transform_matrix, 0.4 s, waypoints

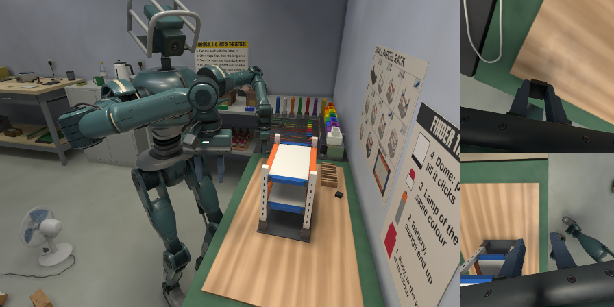R 519 -209 305, 0 0 -100, -75 -66 0, 41. L 229 367 73, 0 0 -100, 70 -72 0, 24. Base. Camera 955 -553 645, -65 62 -45, 70 72 -3
right matrix: 0.657 -0.754 0.003 0.519 -0.754 -0.657 0.001 -0.209 0.001 -0.003 -1.000 0.305; gripper: 0.041
left matrix: 0.715 0.699 -0.003 0.229 0.699 -0.715 0.003 0.367 0.000 -0.004 -1.000 0.073; gripper: 0.024
base: 0.000 0.000 0.000

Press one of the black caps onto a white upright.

right matrix: 0.657 -0.754 0.003 0.519 -0.754 -0.657 0.002 -0.209 0.001 -0.003 -1.000 0.305
left matrix: 0.788 0.615 -0.002 0.311 0.615 -0.788 0.005 0.306 0.001 -0.005 -1.000 0.197; gripper: 0.000
